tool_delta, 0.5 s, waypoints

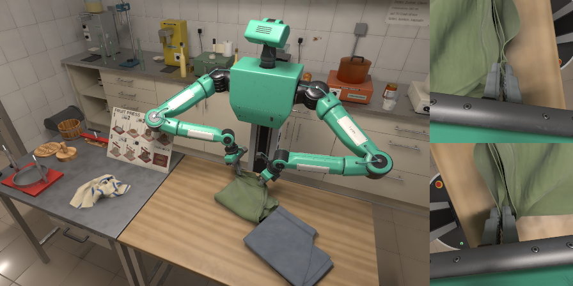R 127 936 1054, 31 93 -21, -54 0 -84, 5. L 238 935 976, -27 92 27, 71 -1 71, 6. Camera 985, 0 58 82, 100 0 0

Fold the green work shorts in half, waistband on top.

R497498503491499497499 L498502504509498503499
